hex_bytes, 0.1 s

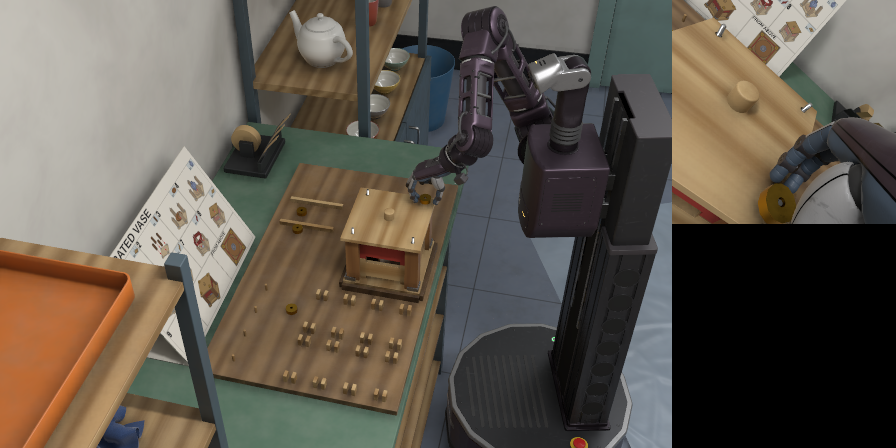R 155 1278 1501, 0 100 1, -94 0 34, 32, tips 13 17 104, 20 62 105, 5 62 106, -8 33 49, -18 34 45. Base. Camera 1468, -3 67 74, 100 4 0

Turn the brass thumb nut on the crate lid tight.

7F67FF80180880857E961800800800800800800800800800800800800800800800800800800
